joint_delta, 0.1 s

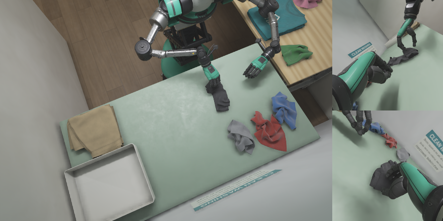R joints 94 56 -79 124 47 -66 58, 554 -108 48, 16 4 -99, 95 27 16, 35, tips 15 23 124, 21 72 125, 4 73 125, -12 73 122, -28 75 110. L joints 72 50 -54 92 122 -46 -56, 609 87 77, 19 -53 -82, -28 78 -57, 0, tips 13 -42 122, 22 -49 125, 3 -51 125, -12 -50 122, -27 -53 109. Torso joints 133. Base. Camera 944 -578 1206, -27 10 -96, 40 92 -2

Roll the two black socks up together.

R463532491544404536550498t500500501i500499500m500500500r500500500l500500500 Lt501498499i499499501m500500500r500500500l500500500
